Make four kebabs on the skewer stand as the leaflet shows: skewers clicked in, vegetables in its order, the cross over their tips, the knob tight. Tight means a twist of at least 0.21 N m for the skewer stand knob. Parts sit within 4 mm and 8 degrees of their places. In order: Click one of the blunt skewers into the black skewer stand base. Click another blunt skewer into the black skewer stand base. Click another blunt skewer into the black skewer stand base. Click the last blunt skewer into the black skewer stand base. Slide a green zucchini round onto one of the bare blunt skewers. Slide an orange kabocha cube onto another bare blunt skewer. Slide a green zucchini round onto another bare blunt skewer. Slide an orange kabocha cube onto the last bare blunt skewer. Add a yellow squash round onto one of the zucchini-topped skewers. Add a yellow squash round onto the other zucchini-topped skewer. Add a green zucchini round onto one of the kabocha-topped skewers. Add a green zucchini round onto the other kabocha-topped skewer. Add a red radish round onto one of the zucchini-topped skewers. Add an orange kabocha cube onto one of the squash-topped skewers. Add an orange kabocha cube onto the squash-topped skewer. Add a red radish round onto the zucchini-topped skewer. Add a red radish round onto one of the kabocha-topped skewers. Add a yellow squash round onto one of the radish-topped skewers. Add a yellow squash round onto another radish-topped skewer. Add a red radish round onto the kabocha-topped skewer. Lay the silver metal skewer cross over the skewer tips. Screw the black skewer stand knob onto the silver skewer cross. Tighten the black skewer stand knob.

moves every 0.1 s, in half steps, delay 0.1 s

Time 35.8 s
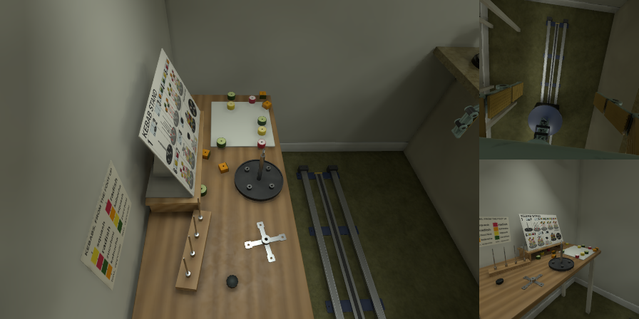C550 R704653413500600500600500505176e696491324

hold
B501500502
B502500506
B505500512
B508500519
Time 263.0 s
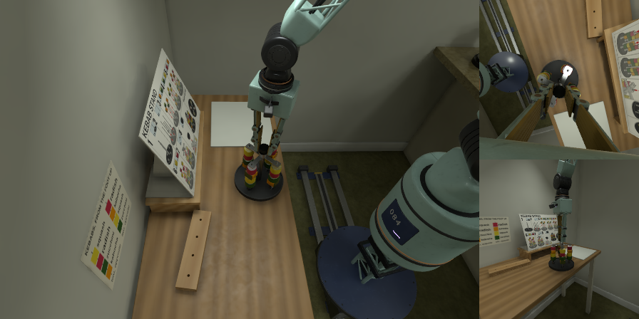C550 R529668406500600500410500544032e594486391

R500504500500586500500
R500504500500584502500
R500504500500584500500
R500504500500584500500
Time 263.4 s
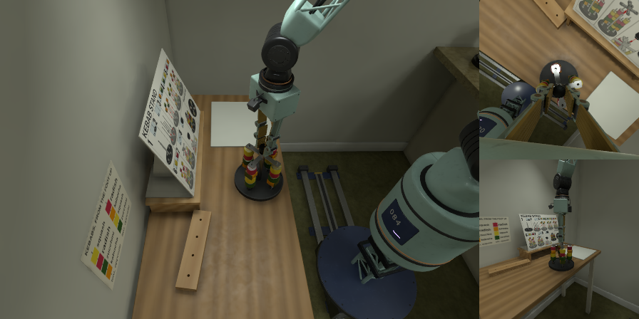C550 R529668406500600500453500588032e594486391

R500504500500584500500
R500504500500584500500
R500504500500584500500
R500502500500584500500
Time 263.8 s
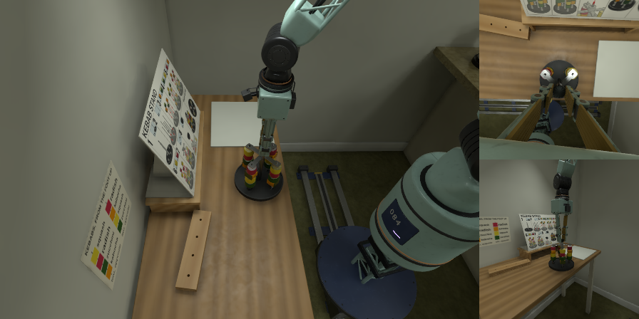C550 R529668406500600500506500600032e594486391

R500502500500584500500
R500502500500584500500
R500502500500584500500
R500502500500584500500
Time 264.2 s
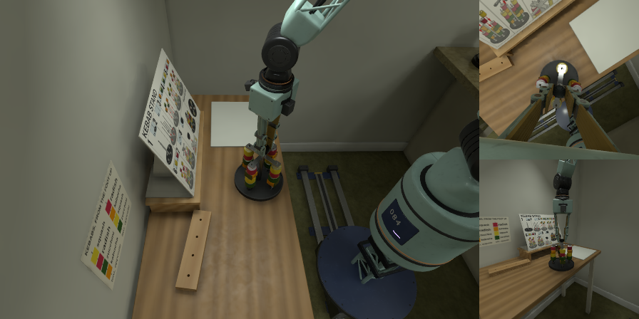C550 R529668406500600500569500573032e594486391

R500502500500584500500
R500502500500582500500
R500502500500582500500
R500502500500582500500
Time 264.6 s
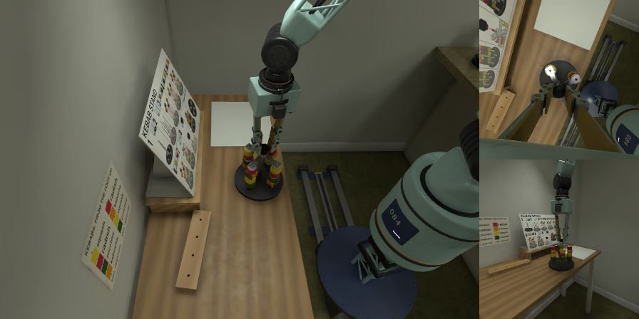C550 R529668406500600500596500527032e594486391

R500502500500582500500
R500502500500584500500
R500502500500584500500
R500502500500582500500
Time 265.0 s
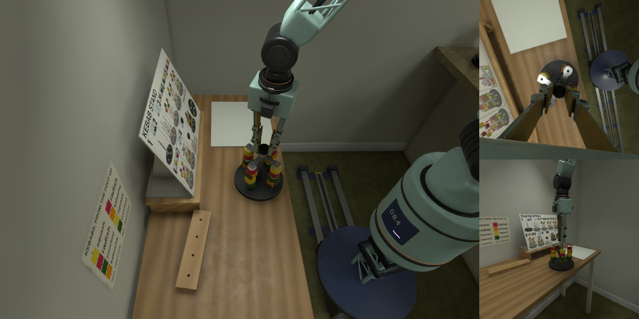C550 R529668406500600500594500466032e594486391

R500502500500582500500
R500502500500584500500
R500502500500584500500
R500502500500582500500
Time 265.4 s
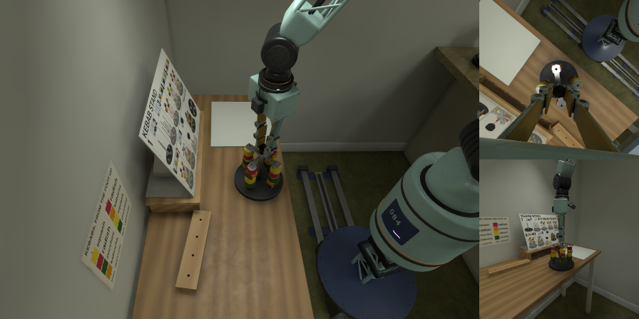C550 R529668406500600500557500418032e594486391

R500502500500584500500
R500502500500564500500
R500502500500530500500
R500502500500508500500
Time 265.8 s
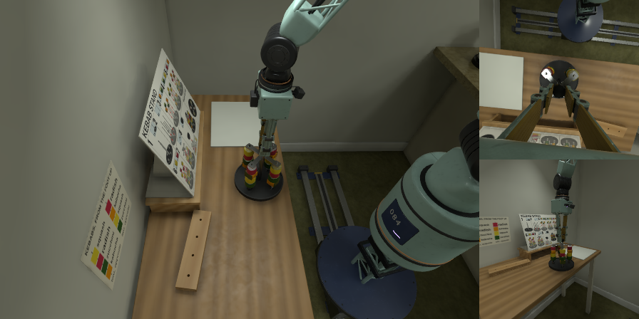C550 R529668406500600500501500400032e594486391

hold
hold
R500502500500498500511
hold
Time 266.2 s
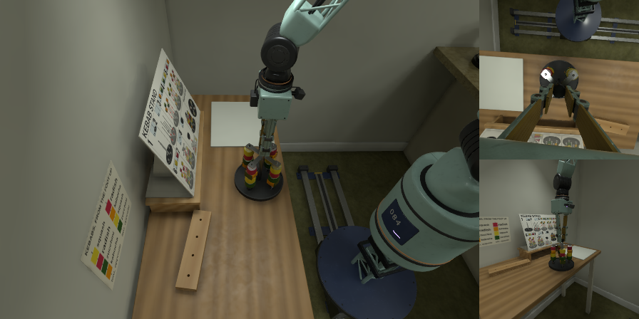C550 R529668406500600500499500400032e594486391

hold
hold
R500500500500482500500
R500500500500448500500
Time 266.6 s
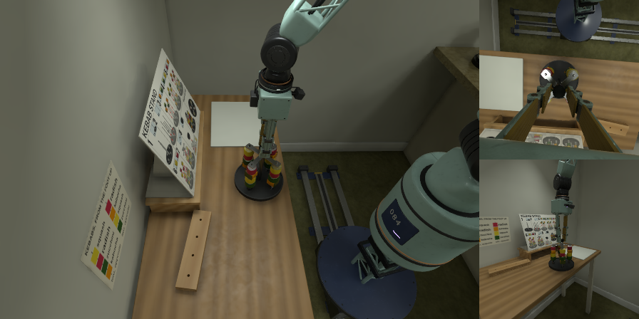C550 R529669406500600500501500400043e593487391

R500500500500424500500
R500500500500416500500
R500500500500416500500
R500500500500416500500
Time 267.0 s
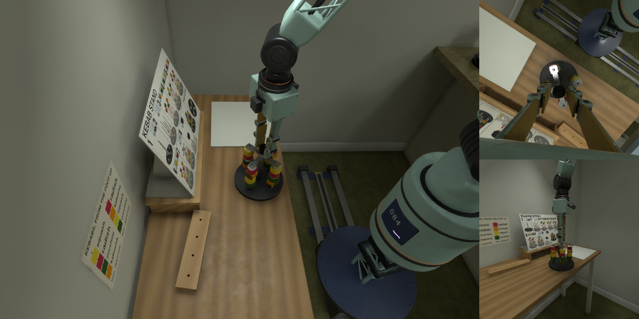C550 R529669406500600500553500415043e593487391

R500500500500416500500
R500500500500416500500
R500500500500416500500
R500500500500418500500
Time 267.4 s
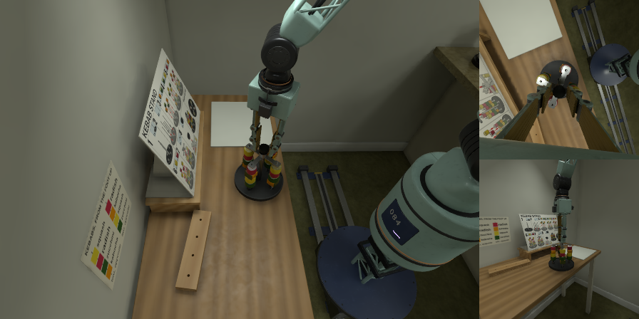C550 R529669406500600500593500463043e593487391

R500500500500418500500
R500500500500416500500
R500500500500416500500
R500500500500416500500
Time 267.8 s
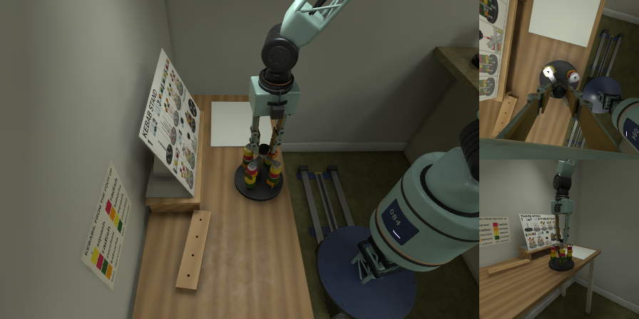C550 R529669406500600500597500524043e594486391

R500500500500416500500
R500500500500418500500
R500500500500420500500
R500498500500420500500
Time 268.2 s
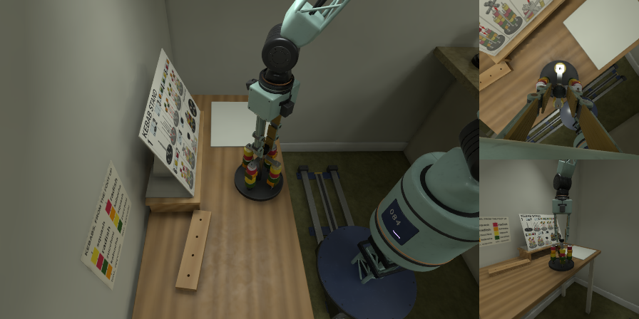C550 R529669406500600500570500571043e594486391

R500500500500420500500
R500500500500420500500
R500500500500418500500
R500500500500420500500
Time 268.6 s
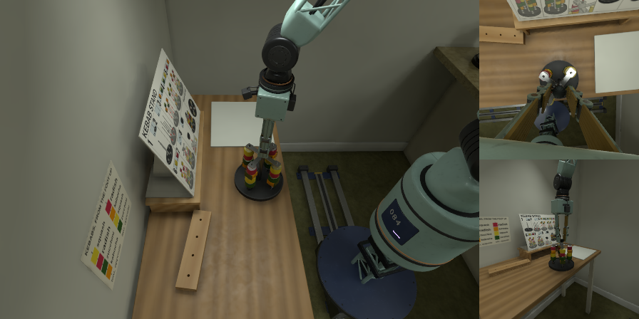C550 R529669406500600500518500598043e594486391

R500500500500420500500
R500500500502420500500
R500500500502420500500
R500500498500420500500
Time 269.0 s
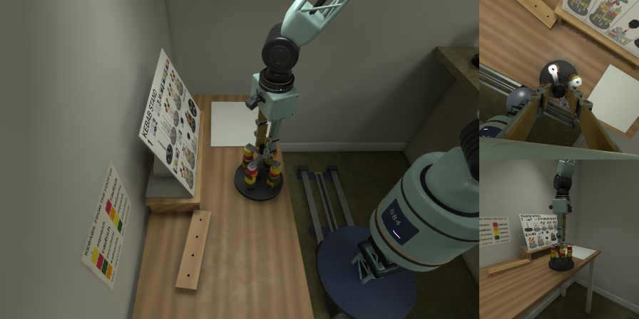C550 R529669406500600500459500591043e594486391

R500500500500420500500
R500500500500420500500
R500500500500420500500
R500500500500418500500
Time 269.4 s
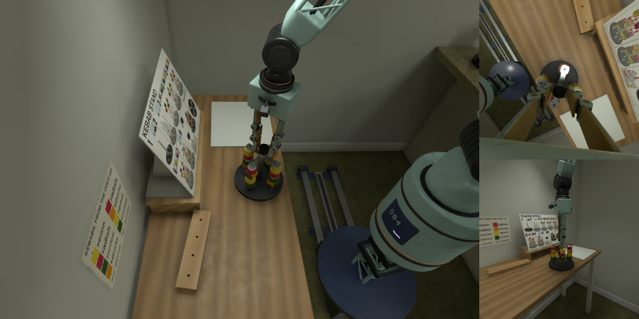C550 R529669406500600500411500545043e594486391

R500498500500418500500
R500500500500420500500
R500500500500420500500
R500500500500432500500
